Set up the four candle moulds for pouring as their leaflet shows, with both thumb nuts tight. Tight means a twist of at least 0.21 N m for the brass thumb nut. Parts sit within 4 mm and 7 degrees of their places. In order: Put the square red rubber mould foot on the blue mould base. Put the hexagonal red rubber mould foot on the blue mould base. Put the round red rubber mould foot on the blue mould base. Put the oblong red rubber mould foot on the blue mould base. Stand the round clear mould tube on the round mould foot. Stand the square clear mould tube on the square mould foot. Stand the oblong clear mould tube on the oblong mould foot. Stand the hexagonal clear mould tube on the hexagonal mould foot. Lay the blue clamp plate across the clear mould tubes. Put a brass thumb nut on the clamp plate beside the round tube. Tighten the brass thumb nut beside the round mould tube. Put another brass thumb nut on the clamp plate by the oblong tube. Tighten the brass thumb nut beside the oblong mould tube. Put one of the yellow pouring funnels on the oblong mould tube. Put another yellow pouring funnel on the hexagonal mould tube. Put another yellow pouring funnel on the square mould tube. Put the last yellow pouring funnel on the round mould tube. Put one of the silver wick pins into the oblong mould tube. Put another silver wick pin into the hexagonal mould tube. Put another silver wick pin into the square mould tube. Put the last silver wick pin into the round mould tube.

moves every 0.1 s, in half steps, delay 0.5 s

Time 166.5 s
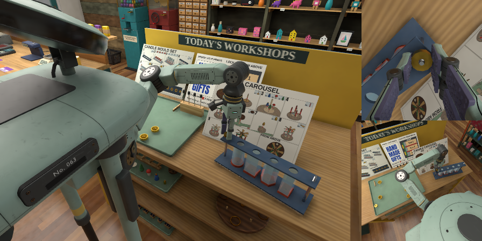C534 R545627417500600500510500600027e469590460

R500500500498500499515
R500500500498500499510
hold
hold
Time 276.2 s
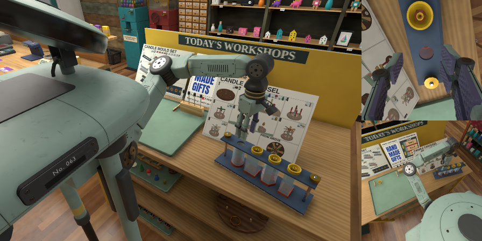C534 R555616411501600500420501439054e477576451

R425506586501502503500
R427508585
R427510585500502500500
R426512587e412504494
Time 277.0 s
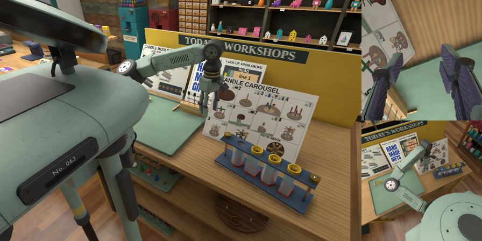C534 R522616449501600500419500441054e440585461

R425516586e440512485
R426520584e447520489
R427522585500502500500e452500480
R428522584e459496479
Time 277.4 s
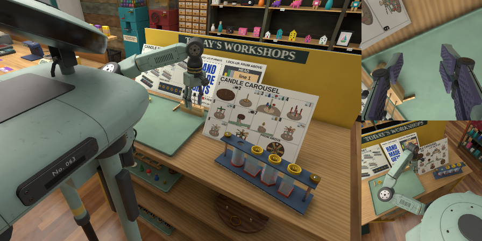C534 R506619468500600499418499442054e423585458

R426522587
R427524585
R428524584502502501500
R428526584
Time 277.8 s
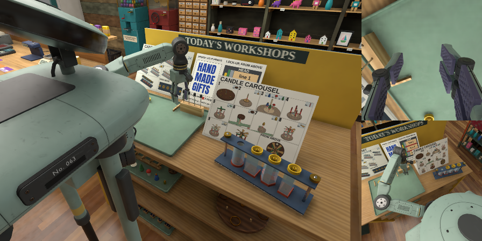C534 R490623486500600499418499443054e411587455

R427528585
R427528585e494504499
R429528582e501492498
R429526582502502501500e509500505
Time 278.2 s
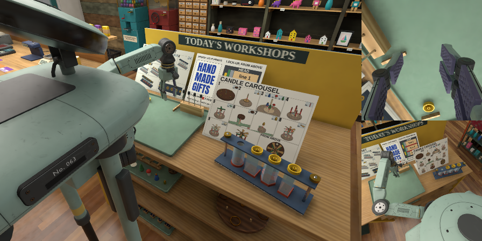C534 R477627502500600499418499443054e405591453

R430528585
R437528580
R441530573
R454530557
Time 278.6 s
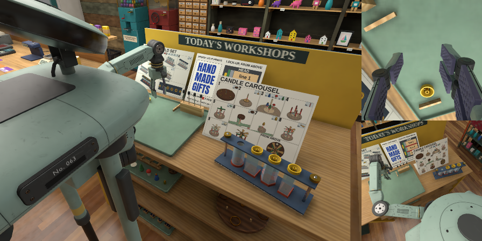C534 R461633520500600499417499444054e404592453

R467532543
R483528527
R493524512
R500514504
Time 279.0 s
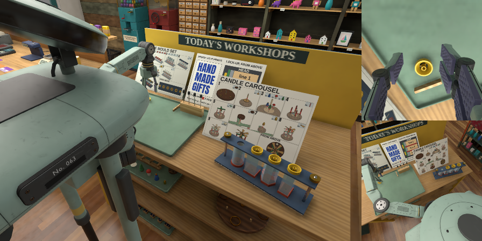C534 R446639536500600498417499445054e409596457

hold
hold
hold
R500516500503502499500
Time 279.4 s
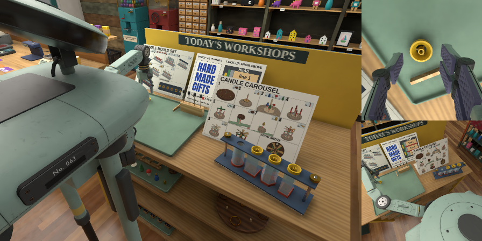C534 R441645543500600499417499445054e412599459

R500532500
R498536499
R500528500
R500518500
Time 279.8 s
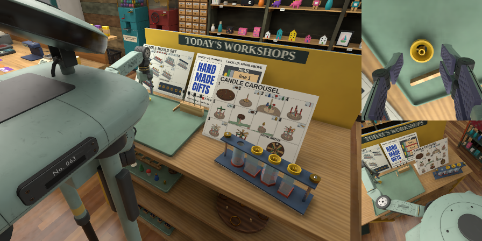C534 R441646543500600499417499445054e412600459

R500512500
hold
hold
hold
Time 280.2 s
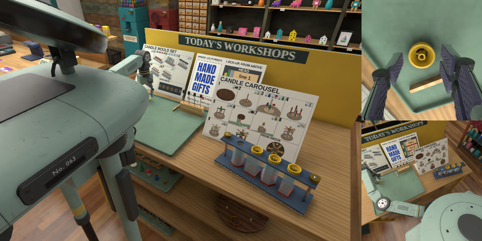C534 R441653543500600501416500445054e409603459

R503500499500500500475
hold
R500500500
hold
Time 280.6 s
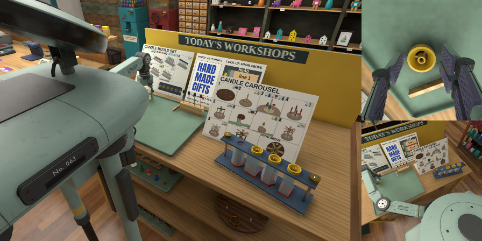C534 R441654543500600501416500445054e409603459

hold
hold
hold
hold
hold
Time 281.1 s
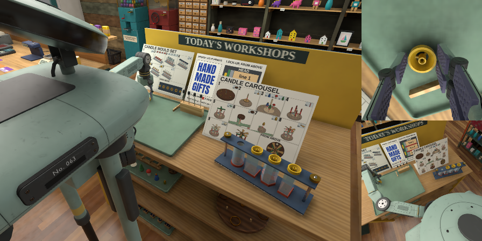C534 R441654543500600501416500445039e409603459

hold
R508486490
R518470480498500499500
R532462463
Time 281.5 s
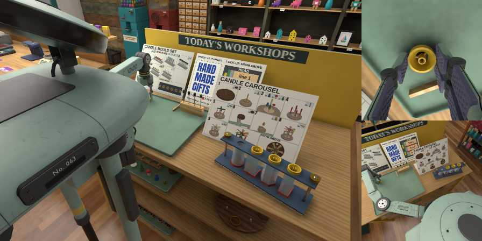C534 R441654543500600501416500445038e409603459

R546462446
R560464430
R567462421498498499500
R568462419
